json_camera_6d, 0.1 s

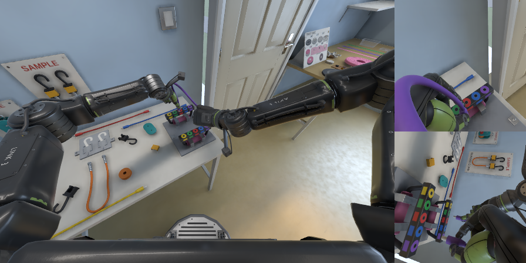R 27 -60 576, 7 -22 97, -100 -7 6, 3, tips 18 35 124, 16 60 125, 6 45 62, -10 43 56, -22 42 51. L -98 -136 673, 36 52 77, 31 71 -63, 2, tips 15 -34 124, 16 -58 125, 7 -45 63, -10 -42 56, -22 -42 51. Base. Head 0 50. Camera 1387, 0 -64 -77
{"right": {"position": [0.027, -0.060, 0.576], "rotation": [-0.057, 0.973, 0.223, -0.996, -0.072, 0.059], "gripper": 0.003, "thumb": [0.018, 0.035, 0.124], "index": [0.016, 0.060, 0.125], "middle": [0.006, 0.045, 0.062], "ring": [-0.010, 0.043, 0.056], "little": [-0.022, 0.042, 0.051]}, "left": {"position": [-0.098, -0.136, 0.673], "rotation": [0.879, -0.467, -0.093, 0.312, 0.713, -0.628], "gripper": 0.002, "thumb": [0.015, -0.034, 0.124], "index": [0.016, -0.058, 0.125], "middle": [0.007, -0.045, 0.063], "ring": [-0.010, -0.042, 0.056], "little": [-0.022, -0.042, 0.051]}, "base": [0.000, 0.000, 0.000], "head": [0.001, 0.872]}

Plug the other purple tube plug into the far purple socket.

{"right": {"position": [0.035, -0.061, 0.610], "rotation": [-0.064, 0.973, 0.221, -0.995, -0.080, 0.065], "gripper": 0.000, "thumb": [0.019, 0.045, 0.121], "index": [0.017, 0.049, 0.122], "middle": [0.006, 0.045, 0.063], "ring": [-0.010, 0.043, 0.056], "little": [-0.021, 0.041, 0.052]}, "left": {"position": [-0.081, -0.163, 0.702], "rotation": [0.880, -0.464, -0.104, 0.311, 0.727, -0.612], "gripper": 0.000, "thumb": [0.019, -0.066, 0.108], "index": [0.022, -0.027, 0.108], "middle": [0.007, -0.045, 0.063], "ring": [-0.010, -0.042, 0.056], "little": [-0.021, -0.041, 0.051]}, "base": [0.000, 0.000, 0.000], "head": [0.002, 0.872]}
